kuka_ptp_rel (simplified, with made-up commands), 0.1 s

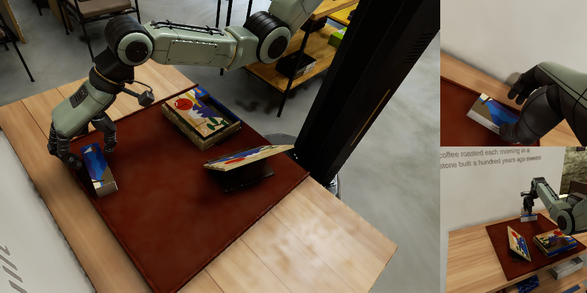R joints -17 37 70 -1 -70 1, 781 230 90, 0 0 -100, 96 27 0, 50, tips 19 22 149, 31 90 150, 8 91 150, -14 48 79. Torso joints 594. Base. Camera 667 674 591, -26 -61 -75, -96 28 10

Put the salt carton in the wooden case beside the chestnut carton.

PTP_REL {A1 -0.03, A2 -0.22, A3 -1.08, A4 -0.04, A5 1.30, A6 0.06}
GRIP(49.9)
